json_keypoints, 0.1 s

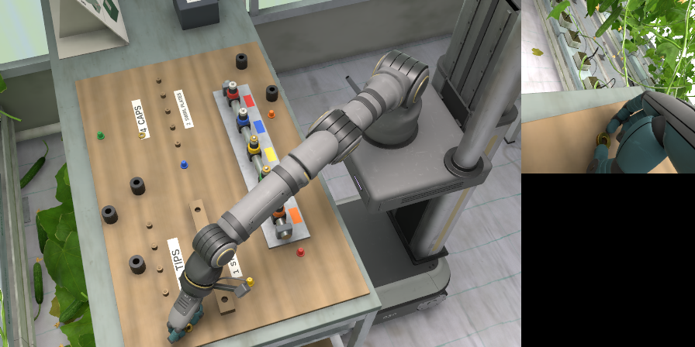R 640 339 8, 0 0 -100, 87 50 -1, 9, tips 14 24 91, 15 55 92, 5 36 62. Base. Camera 626 767 1135, -17 -54 -82, -95 30 0
{"arm": {"points": [640.7, 339.7, 127.7, 627.5, 331.9, 7.7, 652.9, 346.6, 7.6], "thumb": [14.0, 23.6, 90.7], "index": [14.7, 54.5, 91.6], "middle": [5.2, 36.4, 62.3]}, "base": [0.0, 0.0, 0.000]}

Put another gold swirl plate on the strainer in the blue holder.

{"arm": {"points": [641.0, 339.5, 127.3, 629.2, 332.6, 7.4, 651.8, 345.7, 7.3], "thumb": [14.5, 25.0, 90.7], "index": [15.2, 49.5, 91.6], "middle": [5.2, 36.9, 61.8]}, "base": [0.0, 0.2, 0.000]}
